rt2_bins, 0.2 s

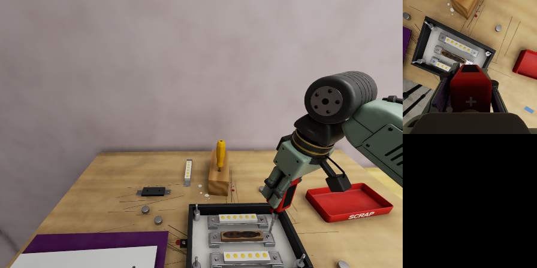R 556 -188 191, 19 8 -98, 43 -91 1, 41. Base. Camera 247 -1 514, 88 -1 -48, -1 -100 0

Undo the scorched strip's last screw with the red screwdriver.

0 128 128 128 128 128 128 192 128 128 128
